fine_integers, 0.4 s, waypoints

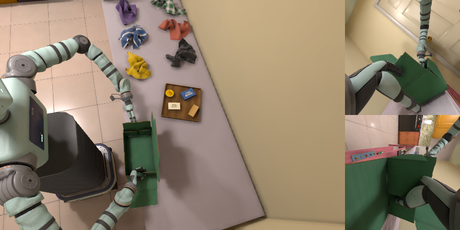R 459 -241 33, 75 9 -66, -3 99 10, 0, tips 14 36 104, 17 45 105, 4 44 105. L 452 45 101, 10 -69 -71, -10 71 -70, 77, tips 13 10 103, 18 -79 106, 4 -80 105. Base. Camera 446 -418 1180, 19 37 -91, 96 -25 10
45905,-24107,3305,200,22913,1304,0,1436,3554,10379,1714,4480,10521,364,4376,10513,45194,4466,10084,-2057,28548,-11672,7684,1294,1003,10335,1767,-7880,10560,360,-8002,10496,0,0,0

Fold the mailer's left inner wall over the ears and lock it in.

45938,-24126,3048,182,22818,1322,0,1842,6751,8382,1615,2301,9324,410,2735,9431,45724,-2645,9488,-1312,28940,-11274,6122,1302,199,10466,1761,-7153,10556,363,-7201,10598,-2,15,1
